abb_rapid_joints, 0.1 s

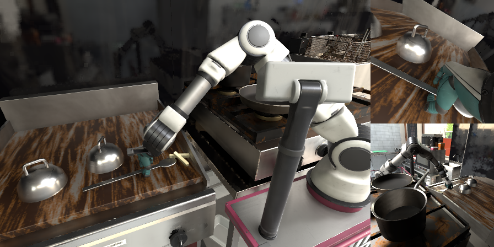R joints -38 46 44 102 -87 58 129, 586 473 0, -1 13 -99, 100 6 0, 16, tips 17 25 106, 17 69 108, 7 44 74, -10 40 66. Camera -6 533 497, 83 -32 -46, -36 -93 -1
MoveAbsJ [-37.9,46.1,44.0,102.3,-87.3,58.0,129.0], vmax, fine, tool0;
g_MoveTo 16.2;
Set_thumb [17.3,25.1,106.5];
Set_index [17.0,69.0,107.6];
Set_middle [6.6,43.6,73.9];
Set_ring [-10.2,40.3,65.7];

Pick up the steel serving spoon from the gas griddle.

MoveAbsJ [-39.2,47.0,43.9,99.5,-84.7,60.7,123.5], vmax, fine, tool0;
Set_thumb [16.8,25.6,107.0];
Set_index [17.1,69.4,108.0];
Set_middle [6.6,43.6,73.5];
Set_ring [-10.2,40.4,66.0];
